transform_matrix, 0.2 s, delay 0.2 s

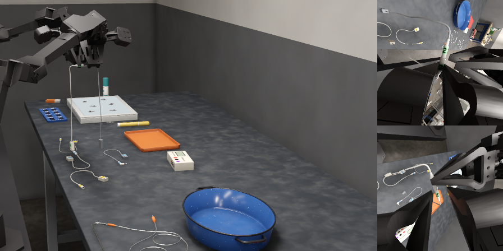R 406 -28 339, 0 77 -64, 0 64 77, 24. L 383 -9 324, 0 -77 -64, 2 -64 77, 7. Camera 66 -1883 649, 33 91 -26, 94 -33 2
right matrix: -1.000 0.001 -0.001 0.406 0.000 0.641 0.767 -0.028 0.002 0.767 -0.641 0.339; gripper: 0.024
left matrix: 1.000 0.016 0.001 0.383 0.011 -0.636 -0.771 -0.009 -0.012 0.771 -0.636 0.324; gripper: 0.007

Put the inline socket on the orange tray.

right matrix: -1.000 -0.002 -0.003 0.398 -0.004 0.662 0.750 -0.085 0.000 0.750 -0.662 0.363
left matrix: 0.992 0.118 0.034 0.388 0.106 -0.682 -0.723 0.007 -0.062 0.721 -0.690 0.331; gripper: 0.003
